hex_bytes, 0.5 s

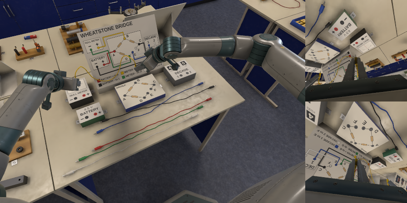R -56 638 670, -55 76 36, -51 4 -86, 10. L -331 627 551, 4 75 66, -100 -3 10, 11. Base. Camera 828, 2 81 59, 100 -3 0

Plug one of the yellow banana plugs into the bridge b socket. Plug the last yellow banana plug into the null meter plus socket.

9CF798B257EF78B85DFFF99D86FAFC80478E7A7FFE800800800
